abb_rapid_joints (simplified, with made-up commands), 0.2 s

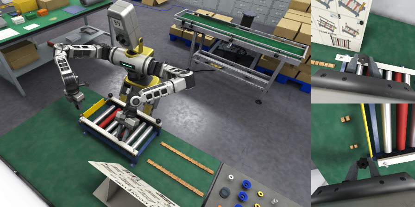R joints 111 27 -103 86 -71 89 -116, 482 -115 152, -1 0 -100, 13 99 0, 29. L joints 128 48 -124 99 -89 56 43, 567 238 187, 56 -8 -83, -13 -99 0, 30. Torso joints 292. Base. Camera 1010 601 997, -65 -27 -71, -43 90 5
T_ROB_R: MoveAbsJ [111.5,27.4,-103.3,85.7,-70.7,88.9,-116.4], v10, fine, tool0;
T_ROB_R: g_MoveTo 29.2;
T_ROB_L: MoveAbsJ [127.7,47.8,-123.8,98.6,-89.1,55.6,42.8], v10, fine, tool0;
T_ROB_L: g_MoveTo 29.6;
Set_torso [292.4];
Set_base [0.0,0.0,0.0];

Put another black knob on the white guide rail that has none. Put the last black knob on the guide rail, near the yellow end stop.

T_ROB_R: MoveAbsJ [110.4,18.7,-99.6,73.9,-70.7,93.1,-137.8], v300, fine, tool0;
T_ROB_R: g_MoveTo 0.0;
T_ROB_L: MoveAbsJ [130.5,57.3,-123.9,100.9,-88.3,58.5,35.1], v300, fine, tool0;
T_ROB_L: g_MoveTo 0.0;
Set_base [-0.1,0.0,0.0];
